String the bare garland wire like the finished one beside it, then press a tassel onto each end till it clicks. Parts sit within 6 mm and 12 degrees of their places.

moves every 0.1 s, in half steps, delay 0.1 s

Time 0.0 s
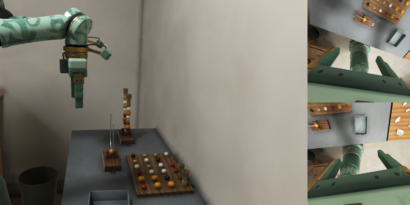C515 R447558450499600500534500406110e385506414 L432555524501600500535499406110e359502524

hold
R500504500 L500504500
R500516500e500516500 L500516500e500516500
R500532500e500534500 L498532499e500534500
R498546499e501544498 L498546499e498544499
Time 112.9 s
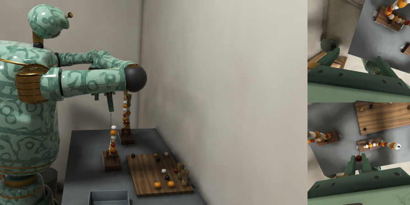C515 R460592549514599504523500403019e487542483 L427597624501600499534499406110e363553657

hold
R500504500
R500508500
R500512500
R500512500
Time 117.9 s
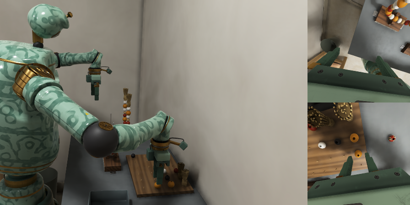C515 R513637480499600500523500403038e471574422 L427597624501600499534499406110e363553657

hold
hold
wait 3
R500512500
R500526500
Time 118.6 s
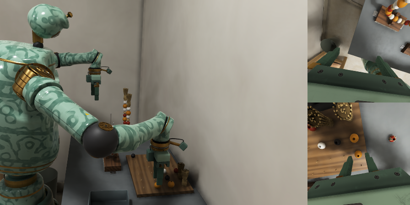C515 R513637480500600500523500403038e470575422 L427597624501600499534499406110e363553657

R500532500
R500526500
R498516499
R499506502
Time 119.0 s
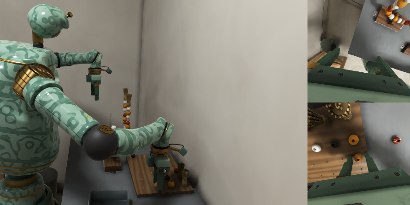C515 R513644480499600500523500403038e470577423 L427597624501600499534499406110e363553657

hold
R500500500
R498500499500500500462
hold
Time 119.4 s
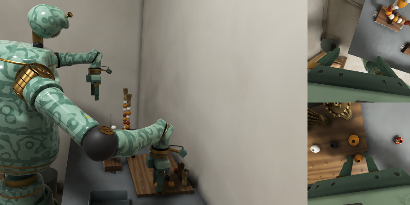C515 R513644480500600500523500403038e470577423 L427597624501600499534499406110e363553657

R500498500
hold
R500496500
R498482499
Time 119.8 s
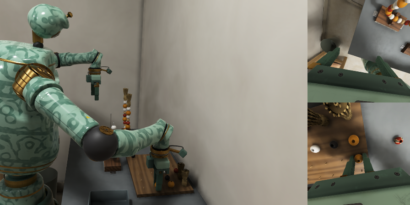C515 R513644481499600500523500403024e470577423 L427597624501600499534499406110e363553657

R494464504
R483442521
R468428539
R456424554
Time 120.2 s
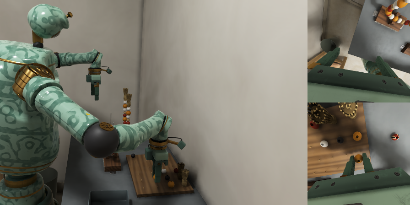C515 R509633485500600500523500403024e472573423 L427597624501600499534499406110e363553657

R449426562
R445430567
R443434571
R442438574
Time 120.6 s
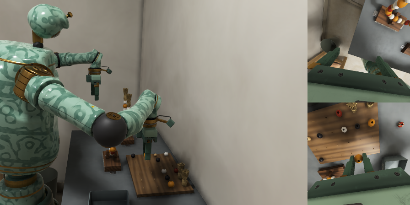C515 R498618498500600500523500403024e478567429 L427597624501600499534499406110e363553657

R442438574
R439440575
R439444575
R439446575e529462577
